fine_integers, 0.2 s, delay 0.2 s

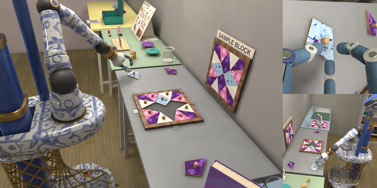R 422 366 73, 66 29 -69, 66 -66 35, 27, tips 0 -21 147, 19 10 146, -19 11 147. Base. Camera 166 -860 685, 23 81 -55, 97 -26 2
42244,36630,7260,25528,12742,12180,2657,0,-2119,14687,1850,1032,14621,-1874,1051,14689,0,0,0

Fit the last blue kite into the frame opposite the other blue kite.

42888,37264,5904,25527,12773,12205,2641,0,-2079,14642,1777,1000,14680,-1835,1087,14691,-1,4,0
